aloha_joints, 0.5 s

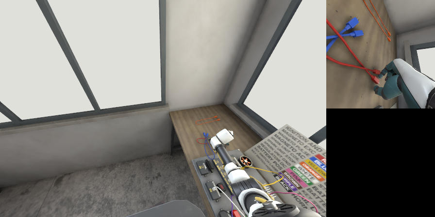R joints 12 31 61 -14 -52 25, 426 -628 15, -26 -45 -85, 87 -49 -1, 13, tips 15 27 125, 15 67 126, 7 44 74, -10 40 66, -21 39 60. Torso joints 442. Base. Camera 84 -41 738, 75 -19 -63, -25 -97 -1
[0.211, 0.547, 1.071, -0.242, -0.908, 0.430, 0.14, 0.015, 0.027, 0.125, 0.015, 0.067, 0.126, 0.007, 0.044, 0.074, -0.010, 0.040, 0.066, -0.021, 0.039, 0.060, 0.442, 0.000, 0.000, 0.000]

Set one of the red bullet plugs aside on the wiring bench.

[0.232, 0.490, 1.032, -0.409, -0.928, 0.460, 0.13, 0.015, 0.028, 0.125, 0.015, 0.066, 0.125, 0.007, 0.044, 0.074, -0.010, 0.040, 0.066, -0.021, 0.039, 0.060, 0.442, 0.000, 0.000, 0.000]
